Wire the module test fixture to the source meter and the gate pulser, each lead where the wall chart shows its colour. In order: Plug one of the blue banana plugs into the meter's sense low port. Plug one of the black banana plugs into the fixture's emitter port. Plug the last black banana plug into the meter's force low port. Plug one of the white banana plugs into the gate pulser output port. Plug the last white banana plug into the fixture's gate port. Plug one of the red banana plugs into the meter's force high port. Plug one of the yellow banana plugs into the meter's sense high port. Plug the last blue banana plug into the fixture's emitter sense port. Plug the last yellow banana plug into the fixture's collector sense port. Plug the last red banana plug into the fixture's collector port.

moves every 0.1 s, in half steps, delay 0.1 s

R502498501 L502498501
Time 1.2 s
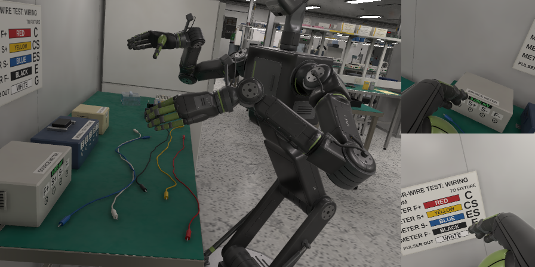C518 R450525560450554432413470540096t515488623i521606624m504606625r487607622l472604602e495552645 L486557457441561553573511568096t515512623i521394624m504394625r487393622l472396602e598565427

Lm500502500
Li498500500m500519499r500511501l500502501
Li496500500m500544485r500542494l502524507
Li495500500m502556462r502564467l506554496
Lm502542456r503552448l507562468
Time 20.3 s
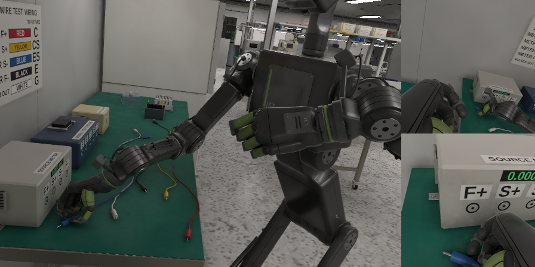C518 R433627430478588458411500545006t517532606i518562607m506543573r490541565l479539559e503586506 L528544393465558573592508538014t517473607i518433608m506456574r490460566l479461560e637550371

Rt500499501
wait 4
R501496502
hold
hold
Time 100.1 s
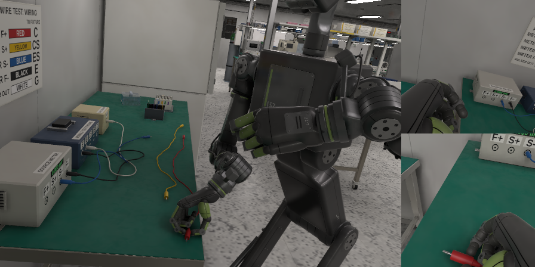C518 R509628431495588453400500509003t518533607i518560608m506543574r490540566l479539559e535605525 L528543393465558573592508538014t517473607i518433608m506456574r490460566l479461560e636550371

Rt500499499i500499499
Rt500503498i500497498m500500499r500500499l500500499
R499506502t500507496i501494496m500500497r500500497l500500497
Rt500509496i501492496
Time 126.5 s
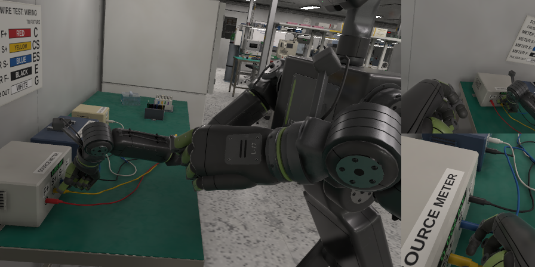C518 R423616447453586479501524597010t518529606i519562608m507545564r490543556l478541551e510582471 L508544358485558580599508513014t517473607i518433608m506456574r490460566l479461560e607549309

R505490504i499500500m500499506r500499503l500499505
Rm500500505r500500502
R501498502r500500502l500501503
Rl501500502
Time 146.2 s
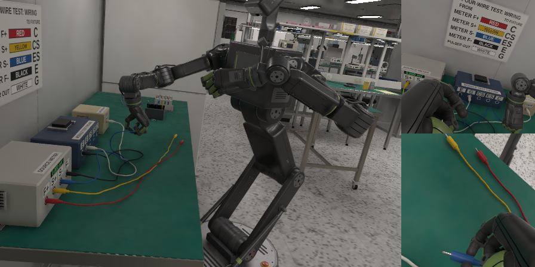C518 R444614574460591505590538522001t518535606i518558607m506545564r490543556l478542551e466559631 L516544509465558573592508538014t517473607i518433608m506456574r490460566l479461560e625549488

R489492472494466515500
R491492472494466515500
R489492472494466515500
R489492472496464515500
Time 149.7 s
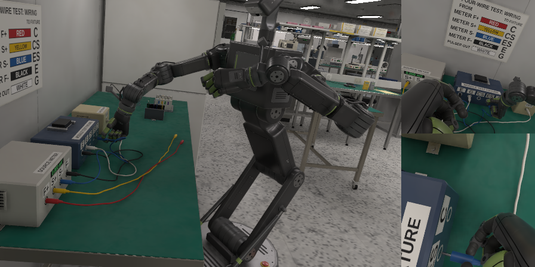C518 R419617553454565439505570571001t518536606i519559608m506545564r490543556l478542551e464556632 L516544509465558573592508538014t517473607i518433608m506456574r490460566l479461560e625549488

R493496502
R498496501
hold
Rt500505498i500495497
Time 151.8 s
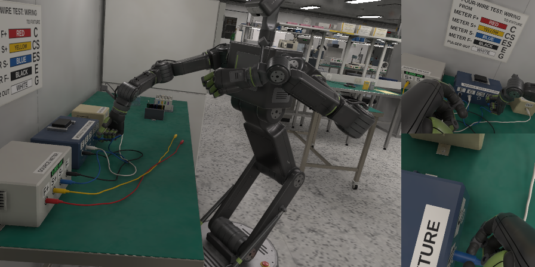C518 R415617552454565439505570571000t516538605i518559607m506545563r490543556l478542551e464553629 L517543509465558573592508538014t517473607i518433608m506456574r490460566l479461560e625550488

R505500506
hold
R503500505
hold
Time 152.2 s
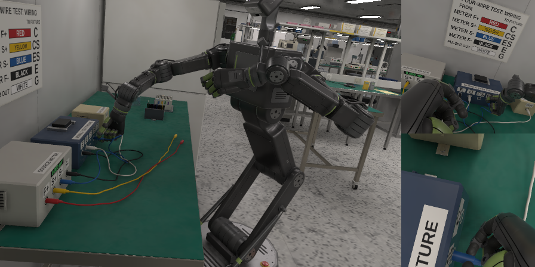C518 R415617552454564439505571571000t517537606i518558607m506545563r490543556l478542551e464553630 L516544509465558573592508538014t517473607i518433608m506456574r490460566l479461560e625550488

Ri504484490
R499500504t502511493i502489493m500500502r500499502l501500501
R497500503t501501498i501499498m500499507r500498506l501498505
R499498504t500493500i499506500m500499507l501497506
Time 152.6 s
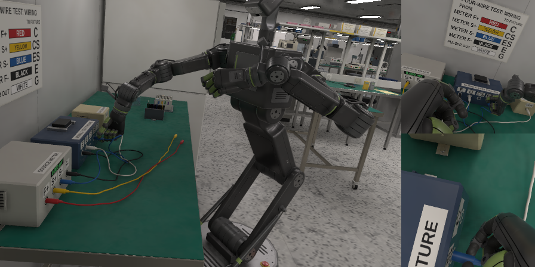C518 R415617552454565439505570571000t517537606i518558607m506545564r490542557l478542551e464553630 L516544509465558573592508538014t517473607i518433608m506456574r490460566l479461560e625550488

R503494505t501492501i499508501l501498506
R506490508t501491502i499508501m500500502r500500502
R509488511t500496501i499503500m500500502r500500502l500500503
R511486512m500500504r500500502l500500502
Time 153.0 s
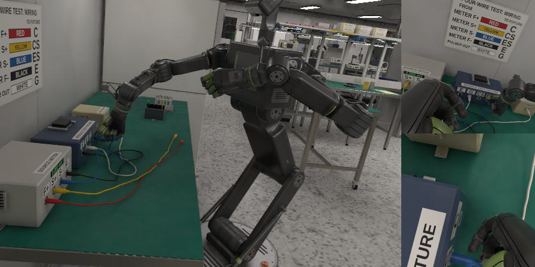C518 R416616554454565439505570571012t518528607i517566608m506544570r490541562l479539558e463553631 L516544509465558573592508538014t517473607i518433608m506456574r490460566l479461560e625550488

R509488511i500499500r500500502
R504492507t500501500r500500502
Rr500500502
hold
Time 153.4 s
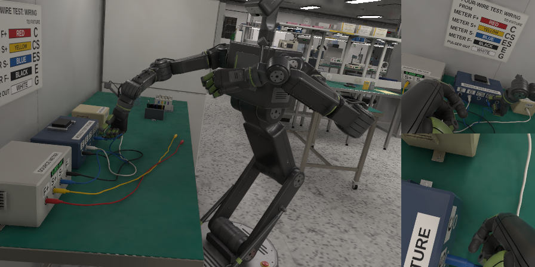C518 R417615555454564439505570571012t517528607i517566608m506543574r490541565l478539559e462552634 L516544509465558573592508538014t517473607i518433608m506456574r490460566l479461560e625550488

hold
R516480509502500501500t500498500i500502500
R533458516505500504500
R548444514512500508500
R562438508518500509500
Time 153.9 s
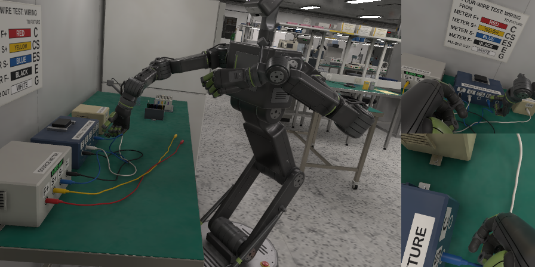C518 R421611556453565440504569572013t517527607i517567608m506544574r490541566l479539560e461550636 L516544509465558573592508538014t517473607i518433608m506456574r490460566l479461560e625550488

R570430502521502512500
R571426498521504514500
R570426497517504513500e501456461
R566426501514504515500e501430454
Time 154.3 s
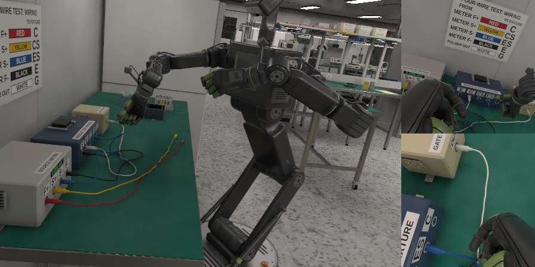C518 R434596557446568450499559581014t517526607i517568608m506544574r490541566l479539560e461544632 L516544509465558573592508538014t517473607i518433608m506456574r490460566l479461560e625550488

R560432503513506514500e504424457
R554440501513506512500e509428455 Le498502499
R546448501510504509500e512434460 Le496508499
R537462502508502507500e514448467
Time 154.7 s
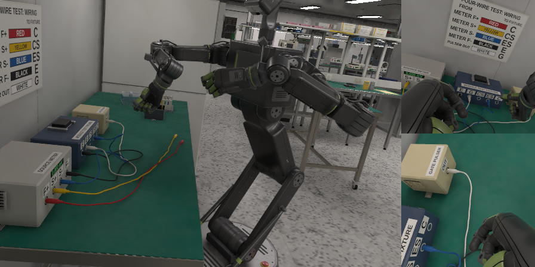C518 R447581557438566459497550586014t517526607i517568608m506544574r490541566l479539560e461529623 L516543509464558573592508538014t517473607i518433608m506456574r490460566l479461560e625549488

R520472502505502506500
hold
hold
hold
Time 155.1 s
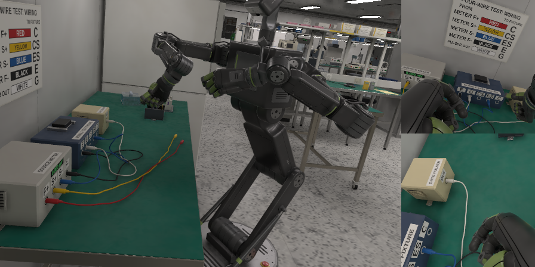C518 R452576557434565462496547588014t517526607i517568608m506544574r490541566l479539560e463522619 L516544509465558573592508538014t517473607i518433608m506456574r490460566l479461560e625550488

R501498502
B499500495
B498499487
B496498477
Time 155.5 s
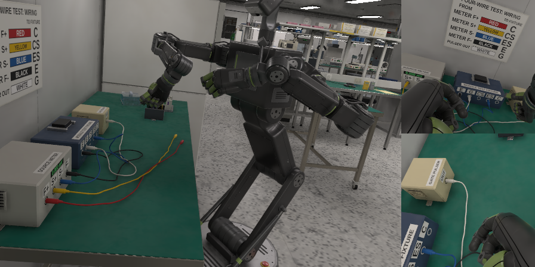C518 R452576557434565462496547588014t517526607i517568608m506544574r490541566l479539560e463522620 L516544509465558573592508538014t517473607i518433608m506456574r490460566l479461560e625550488

B494497468
R500498506 B492497459
B490496451
B489495444
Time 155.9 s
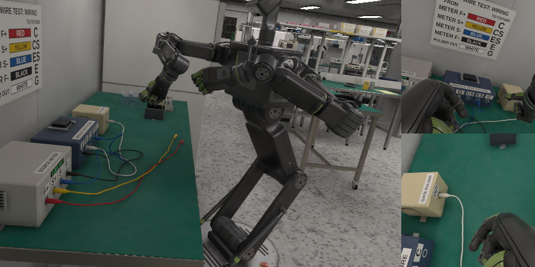C518 R449576571431566469505547588014t517526607i517568608m506544574r490541566l479539560e466522633 L508544518472558576595508529014t517473607i518433608m506456574r490460566l479461560e615550486

B488495438
B487495432
B486494428
B485494424
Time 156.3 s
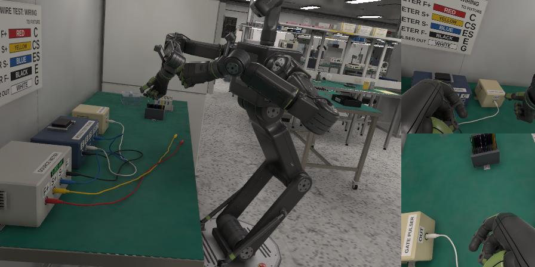C518 R447576600427566482521547586014t517526607i517568608m506544574r490541566l479539560e475522657 L496544536487558580599508511014t517473607i518433608m506456574r490460566l479461560e594550486

B484494421
B484494420
B485494419
B485494421
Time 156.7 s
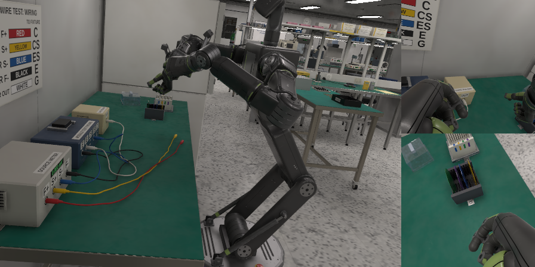C518 R453576637424566500541547578014t517526607i517568608m506544574r490541566l479539560e494522685 L485544563506558581599508487014t517473607i518433608m506456574r490460566l479461560e569550490

B485494422
B485494426
B486494430
B487495434
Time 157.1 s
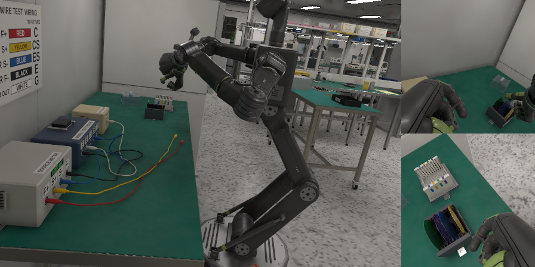C518 R467576670427566518558547567014t517526607i517568608m506544574r490541566l479539560e518522708 L480544591525558577593507464014t517473607i518433608m506456574r490460566l479461560e545550501

B489496440
B490496447
B491496455
B493497463
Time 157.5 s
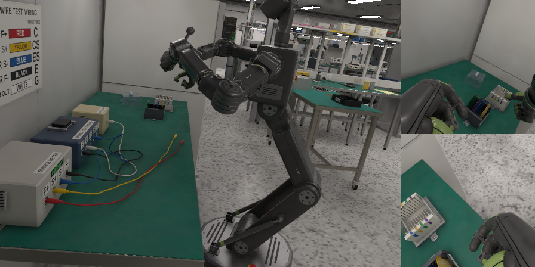C518 R483576694431565531569547555014t517526607i517568608m506544574r490541566l479539560e540522721 L482544614539558571585508448014t517473607i518433608m506456574r490460566l479461560e528550513

B495498472
B496498481
B498499491
hold
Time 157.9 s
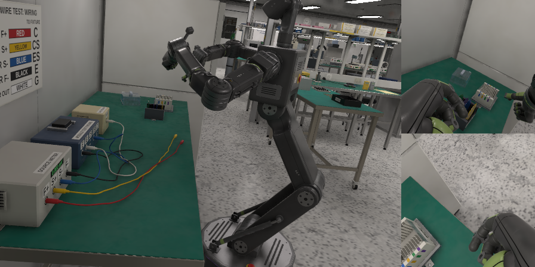C518 R493576704434565537574547548014t517526607i517568608m506544574r490541566l479539560e552522726 L484544624545558568580508440014t517473607i518433608m506456574r490460566l479461560e521550520

hold
hold
hold
hold
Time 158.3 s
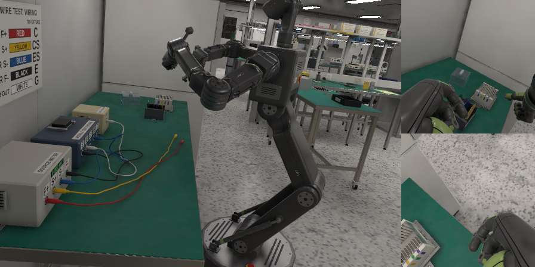C518 R493576704434566538574547548014t517526607i517568608m506544574r490541566l479539560e552522726 L484544625546558568580508440014t517473607i518433608m506456574r490460566l479461560e521550520

R506500493492508506500e499494498 L504502501
R508502486483518510500e501482498 L504510501498498501500
R509502482478522512500e504476501 L504514499498496501500
R510502480476524512500e502486501 L504514499498496501500
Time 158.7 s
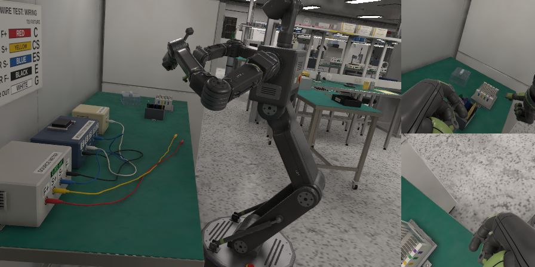C518 R494577703434565538575552540014t517526607i517568608m506544574r490541566l479539560e553520726 L484545625545559567580507440014t517473607i518433608m506456574r490460566l479461560e521550520

R512500481476526512500e506500508 L504514501498496501500
R511502482475526514500 L504516501496498501500
R511502482475524514500 L504518501496498501500
R511500484476526512500 L504520501496496501500
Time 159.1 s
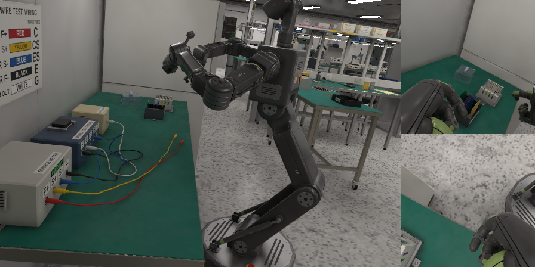C518 R495577698435566538575565515014t517526607i517568608m506544574r490541566l479539560e554519728 L484549624543560567581507442014t517473607i518433608m506456574r490460566l479461560e523549518

R511500484476526510500 L504522499496494501500
R513500485476526510500 L504522499496494501500
R512498487477528508500 L502524501496496501500
R512496489477528508500 L504526501496496501500
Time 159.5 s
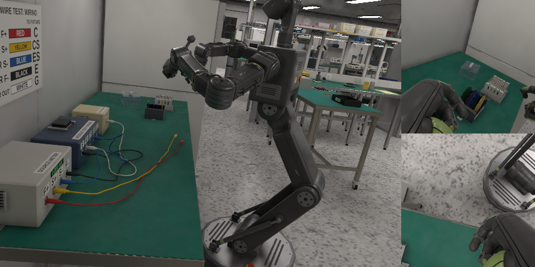C518 R497578694437567539569571488014t517526607i517568608m506544574r490541566l479539560e556522731 L484554624540563567583505445014t517473607i518433608m506456574r490460566l479461560e524548517

R509496490477528508500 L504526501495494503500
R511496491477528506500 L504526499495494503500
R511494491477528506500 L504526499496494501500
R510494493477528506500 L504526501496494501500
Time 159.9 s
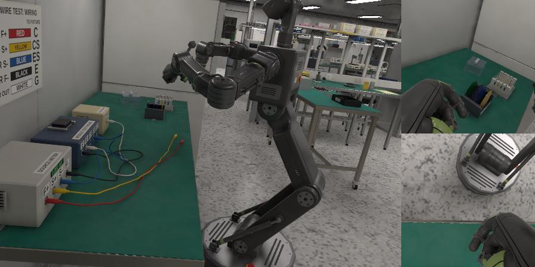C518 R500578692443571540560570462014t517526607i517568608m506544574r490541566l479539560e559525734 L484560624537565566585504448014t517473607i518433608m506456574r490460566l479461560e526547516

R512494495478530504500 L504526501495496503500
R512492495479530502500 L504528499493496502500
R510492495479530502500 L504528499494494500500
R511492497479530502500 L504526501496494501500
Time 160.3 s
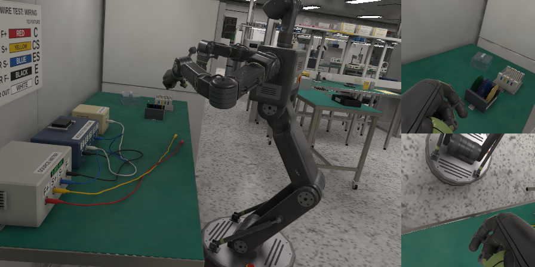C518 R502577690449576540546563438014t517526607i517568608m506544574r490541566l479539560e562528737 L484567624534568565587503451014t517473607i518433608m506456574r490460566l479461560e527547515

R511492497479530502500 L504526501495494503500
R513490500477530500500 L504526501495494503500
R511490499477530500500 L504526499495494503500
R510490501479530500500 L504528499496496501500
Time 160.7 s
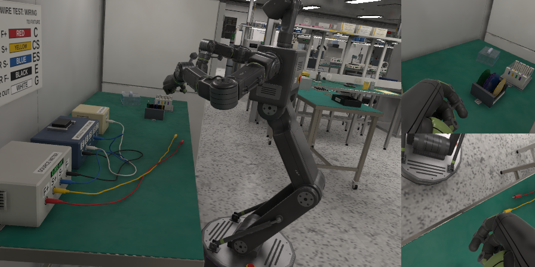C518 R504576689458582538529552420014t517526607i517568608m506544574r490541566l479539560e566530740 L484573624530571564589502455014t517473607i518433608m506456574r490460566l479461560e527548515

R512490503480530498500 L504528499496496501500
R512488503478528498500 L504526501495494503500
R512488503478530498500 L504526501493494502500
R512488503478530496500 L504526501494494500500
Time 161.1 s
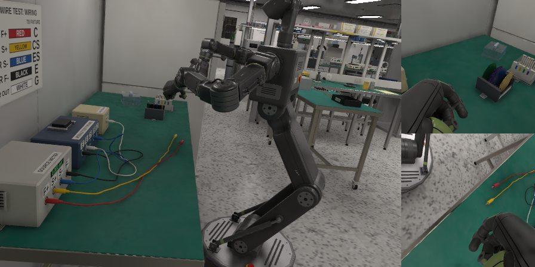C518 R506574689466588534512540409014t517526607i517568608m506544574r490541566l479539560e571533744 L485579624528573562591502458014t517473607i518433608m506456574r490460566l479461560e528550515

R511488505478530496500 L504526501496494501500
R510488507478530496500 L504528499496494501500
R512486508478528496500 L504528499495494503500
R510486509478528496500 L504526501495496503500
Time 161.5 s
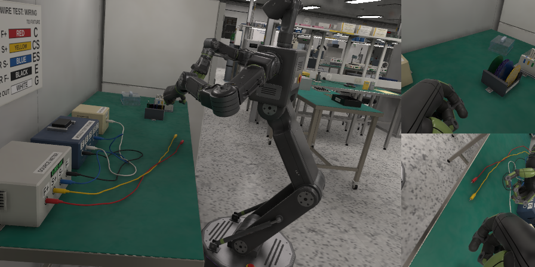C518 R508572690477594524489522403014t517526607i517568608m506544574r490541566l479539560e576535747 L485587624524576560593500462014t517473607i518433608m506456574r490460566l479461560e529554516

R512486510479530494500 L504526501495496503500
R512486510479530494500 L502528501494494500500
R511486512479528494500 L504528499494494500500
R511486512477528493500 L502526499495494503500
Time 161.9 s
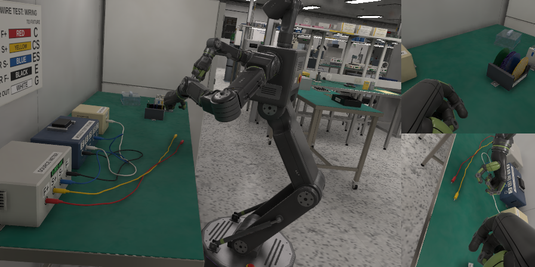C518 R511569691485598513467507406014t517526607i517568608m506544574r490541566l479539560e582536750 L485593624521579558594500466014t517473607i518433608m506456574r490460566l479461560e531559518

R511484512477528493500 L504526499495494503500
R513484514478528491500 L504526499496494501500
R513484514478530491500 L504526499496496501500
R513484514478530491500 L502526499496496501500
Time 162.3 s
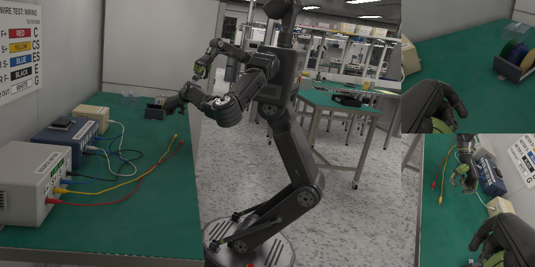C518 R513567693490600500450495413014t517526607i517568608m506544574r490541566l479539560e589538753 L485599623518581556595500470014t517473607i518433608m506456574r490460566l479461560e533564519

R512482516478528491500 L502524499495494503500
R512484516478526491500 L503522497495494503500
R512484516478526491500 L505520497496496501500
R511482518477528493500 L505522497496496501500
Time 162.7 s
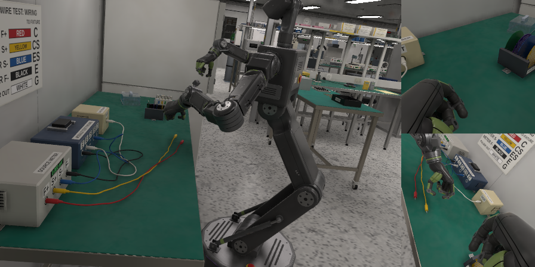C518 R515563696496598483430485430014t517526607i517568608m506544574r490541566l479539560e597538755 L485605623515583554596500474014t517473607i518433608m506456574r490460566l479461560e535568521

R513482520478528491500e540494507 L505520497496496501500
R515482521476526491500e541490508 L506518495496496501500
R515480521476526491500 L504518493496496501500
R515482521476526491500 L504518493498496501500
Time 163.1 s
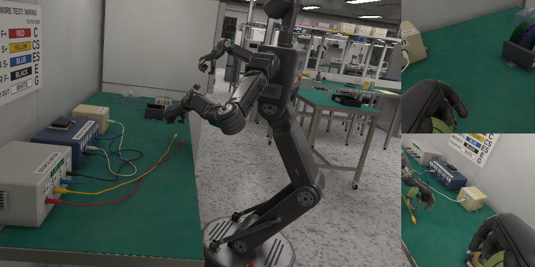C518 R518559700497594466416479450014t517526607i517568608m506544574r490541566l479539560e606537757 L486610622513585552597500476014t517473607i518433608m506456574r490460566l479461560e537570522

R515480521476526491500 L504514493498496501500
R514480523476526491500 L506512493496496501500
R514480523476526491500 L507512492496496501500
R516480523476526491500 L507512492498496501500
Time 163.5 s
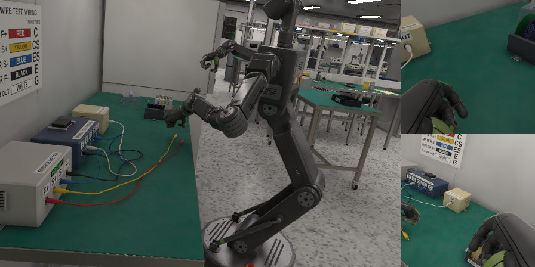C518 R520555704494586450407478472014t517526607i517568608m506544574r490541566l479539560e615536757 L487614620511586550598500479014t517473607i518433608m506456574r490460566l479461560e539573522

R519478522476526491500 L505510491
R519478522475526493500 L505508491498498501500
R518478524475524493500 L507508492
R520478525473524492500 L506506493498498501500
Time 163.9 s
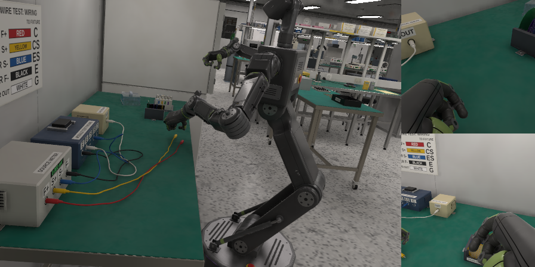C518 R523550709488576436402481496014t517526607i517568608m506544574r490541566l479539560e625534757 L487617619509587548598500482014t517473607i518433608m506456574r490460566l479461560e541573521

R519478526473524492500 L504506493498498501500
R518480524476524491500 L504506493498498499500
R517482520479520492500 L504506493498498499500
R513484514483516495500 L504506495
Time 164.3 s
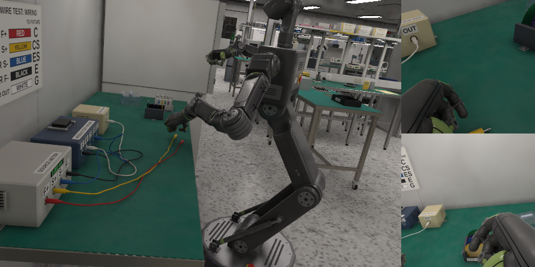C518 R527546714479564426402489517014t517526607i517568608m506544574r490541566l479539560e634532756 L488619617508588547599500483014t517473607i518433608m506456574r490460566l479461560e542574521

R508490509490510497500 L501502496499498502500
hold
R500500500500500500500 L501498498500500500500
hold
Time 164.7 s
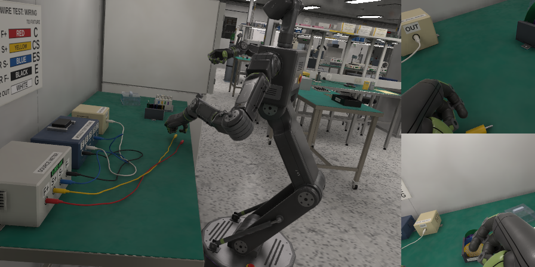C518 R529543716475558423404493526014t517526607i517568608m506544574r490541566l479539560e639530755 L489620617507588546599501484014t517473607i518433608m506456574r490460566l479461560e543574521

R501498498
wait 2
R501498498
R501498496
hold
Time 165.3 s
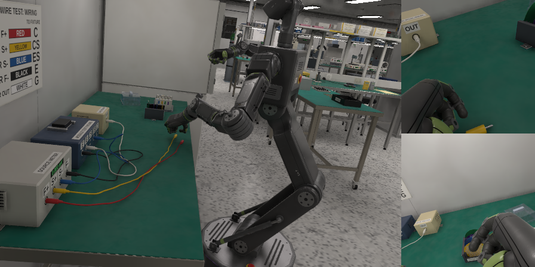C518 R529543716475558423404493526014t517526607i517568608m506544574r490541566l479539560e638530755 L489620616507588546599500484014t517473607i518433608m506456574r490460566l479461560e543574521

R501498498
hold
hold
L498518501500498500500t500498499i500502499
L495538503t500495498i500504498m500500498r500500498l500500498
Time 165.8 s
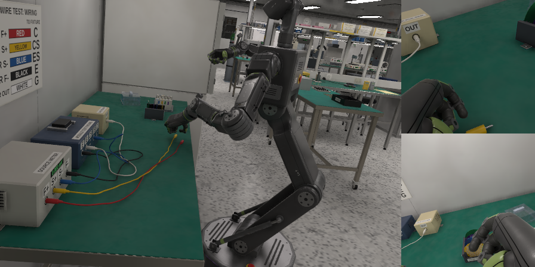C518 R528543716475558423404493526014t517526607i517568608m506544574r490541566l479539560e638530755 L488620616507588546599500484014t517473607i518433608m506456574r490460566l479461560e543574521

L497540503500498500500t500498499i500501499m500500501r500501500l500500499
L498530501t500496499i500503499m500500498r500500498l500500498
L500516500t500502501i500499501m500500501r500500501l500500501
Lt501500500i500502500
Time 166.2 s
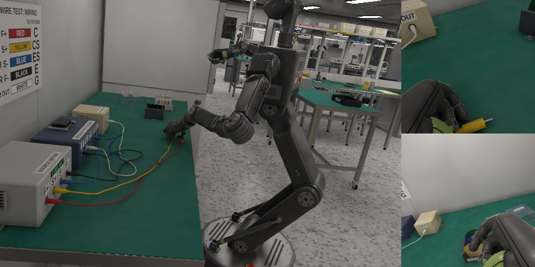C518 R528543716475558423404493526014t517526607i517568608m506544574r490541566l479539560e638530755 L488628617507588546599500485008t517469605i518435606m506457573r490460565l478461558e545578524

Lt500502501i500499501
Li500500501
hold
L501504498
L501506498
L501506498
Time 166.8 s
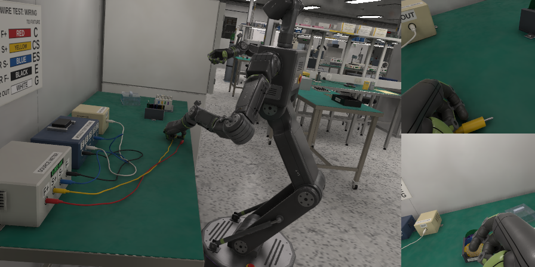C518 R529543716475558423404493526014t517526607i517568608m506544574r490541566l479539560e638530755 L488628617507588547599500485010t518471606i518435608m506457574r490460566l478461560e545579524

hold
hold
L501508498t499495501i500505500
hold
hold
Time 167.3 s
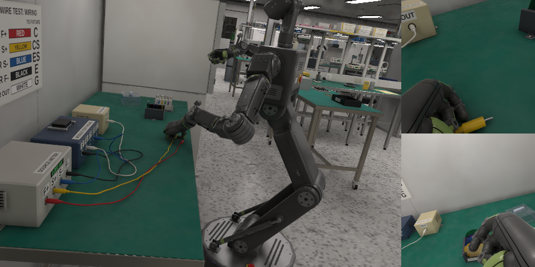C518 R529543716475558423404493526014t517526607i517568608m506544574r490541566l479539560e638530755 L488628617506588547599501485009t518471606i518437608m506457574r490460566l478461560e545579524

Lt500496500i501505500
Li501505500
Lt499501500
Lt499503500i500505500
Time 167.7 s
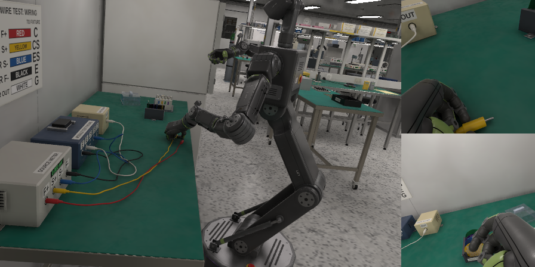C518 R529543716475558423404492526014t517526607i517568608m506544574r490541566l479539560e638530755 L488628617507588547599500485004t519468606i519442608m506457574r490460566l478461560e545578524

L500508500t499498499i500502499
Lt500493498i501504497m500500497r500500497l501500497
Lt500490496i501507495
Lt500492497i501507496m500500497r500500497
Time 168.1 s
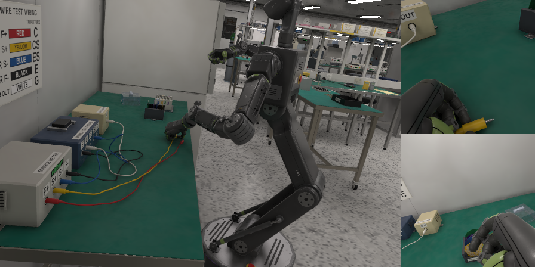C518 R529543716475558423404493526014t517526607i517568608m506544574r490541566l479539560e638530755 L488628617507588547599500485002t519467605i519444607m506457572r490460564l479461558e545579524

Lt499492497i501508496m500500497r500500497l501499498
Li501508497m500500497r500500497l501499498
Lm500500497l500500498
Lm500500497r500500497l500500498
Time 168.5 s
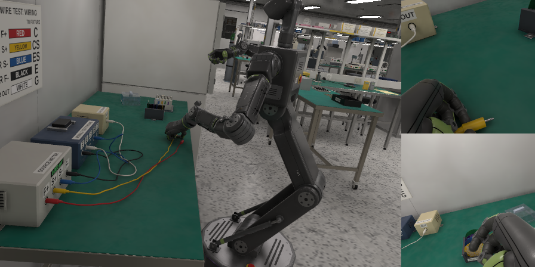C518 R529543716475558423404492526014t517526607i517568608m506544574r490541566l479539560e638530755 L488628617506588547599501485001t519466605i519444607m506456569r490460561l479460555e546579524

hold
Lm500500497r500499497l500499498
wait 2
L499484498501486496500m500499498r499499499l500499498e527524514
L496462493504474495500e565560540
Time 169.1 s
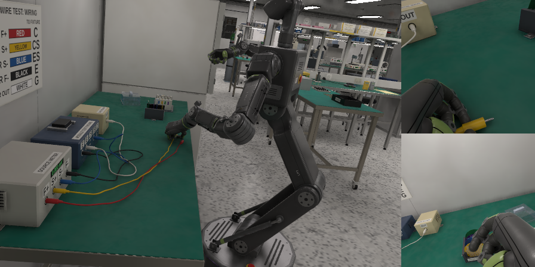C518 R529543716475558423404493526014t517526607i517568608m506544574r490541566l479539560e638530755 L488628617506588546599500487001t518466606i519444607m506456564r490459557l479459552e546579524

L486456477503466497500e585572558
L474466453503464497500t501493496i502509495m500499499r500498499e588572576
L463476435504462495500e568552566
L457488425504462495500e539532547
